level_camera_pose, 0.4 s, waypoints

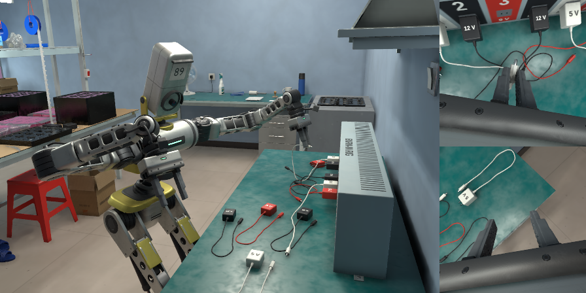R -132 400 932, 36 84 -41, -76 0 -65, 54. L 358 432 1554, 28 93 -24, -63 -1 -77, 11. Base. Camera 605, -1 27 96, 100 3 0
R467600483536584459424500435054 L589608638528593476437499423011 B500500500

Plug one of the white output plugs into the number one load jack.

L611607647535593489469500405000
